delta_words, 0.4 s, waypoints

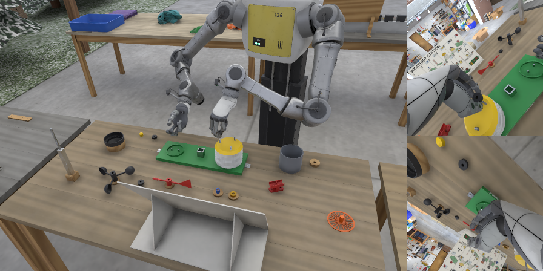R -198 718 1053, -30 -16 -94, -3 99 -16, 19, tips 16 33 134, 26 68 136, 6 69 135, -11 43 71. L 16 688 957, 0 100 -1, 56 1 83, 18, tips 16 -32 134, 26 -67 136, 7 -65 135, -11 -46 61. Base. Camera 847, -4 59 81, 100 7 0

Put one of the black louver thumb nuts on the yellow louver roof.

R right 0 tipaway 0t500500500i500500500m500500499r500500499 L down 10 away 1 tipaway 0 close 15t501493498i499505499m500501500r500500500 B500500500
